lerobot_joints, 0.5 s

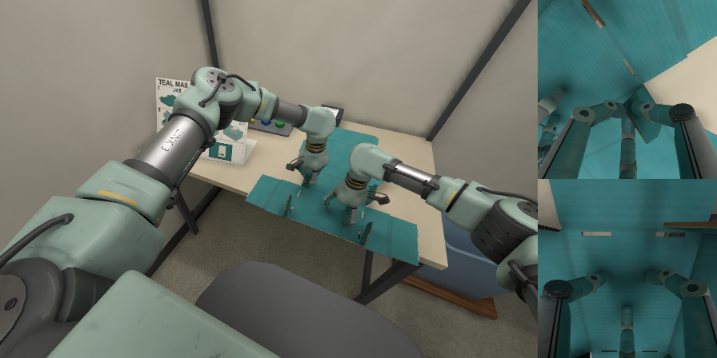R joints 78 10 -94 72 110 -97 -58, 548 -22 18, 0 0 -100, -87 48 0, 56, tips 0 -36 147, 31 18 147, -32 18 147. L joints 97 16 -121 71 123 -71 -24, 612 111 65, 10 -3 -99, 8 100 -2, 1, tips 0 14 142, 5 -3 140, -5 -1 139. Torso joints 338. Base. Camera 95 34 593, 62 29 -73, 42 -91 0
{"right_j1.pos": 78.0, "right_j2.pos": 10.5, "right_j3.pos": -93.8, "right_j4.pos": 72.5, "right_j5.pos": 109.8, "right_j6.pos": -96.8, "right_j7.pos": -58.4, "right_grip.pos": 39, "right_thumb_x.pos": 0.0, "right_thumb_y.pos": -35.9, "right_thumb_z.pos": 147.1, "right_index_x.pos": 31.1, "right_index_y.pos": 18.3, "right_index_z.pos": 146.7, "right_middle_x.pos": -31.5, "right_middle_y.pos": 17.7, "right_middle_z.pos": 146.7, "left_j1.pos": 96.9, "left_j2.pos": 16.1, "left_j3.pos": -121.0, "left_j4.pos": 71.0, "left_j5.pos": 122.6, "left_j6.pos": -70.6, "left_j7.pos": -23.8, "left_grip.pos": 1, "left_thumb_x.pos": 0.0, "left_thumb_y.pos": 14.4, "left_thumb_z.pos": 142.1, "left_index_x.pos": 5.5, "left_index_y.pos": -2.9, "left_index_z.pos": 140.4, "left_middle_x.pos": -5.1, "left_middle_y.pos": -1.3, "left_middle_z.pos": 139.4, "t1.pos": 338.1, "forward.pos": 0.0, "left.pos": 0.0, "turn_left.pos": 0.0}

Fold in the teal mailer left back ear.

{"right_j1.pos": 76.6, "right_j2.pos": 10.2, "right_j3.pos": -94.1, "right_j4.pos": 71.7, "right_j5.pos": 108.3, "right_j6.pos": -95.8, "right_j7.pos": -59.4, "right_grip.pos": 46, "right_thumb_x.pos": 0.0, "right_thumb_y.pos": -35.9, "right_thumb_z.pos": 146.1, "right_index_x.pos": 33.1, "right_index_y.pos": 14.3, "right_index_z.pos": 148.2, "right_middle_x.pos": -41.5, "right_middle_y.pos": 25.7, "right_middle_z.pos": 148.7, "left_j1.pos": 98.3, "left_j2.pos": 16.0, "left_j3.pos": -123.9, "left_j4.pos": 73.7, "left_j5.pos": 118.4, "left_j6.pos": -66.9, "left_j7.pos": -3.0, "left_grip.pos": 2, "left_thumb_x.pos": 0.0, "left_thumb_y.pos": -0.6, "left_thumb_z.pos": 135.4, "left_index_x.pos": -12.1, "left_index_y.pos": 7.4, "left_index_z.pos": 128.0, "left_middle_x.pos": 11.5, "left_middle_y.pos": 7.1, "left_middle_z.pos": 128.2, "t1.pos": 337.0, "forward.pos": -0.1, "left.pos": 0.1, "turn_left.pos": 0.0}
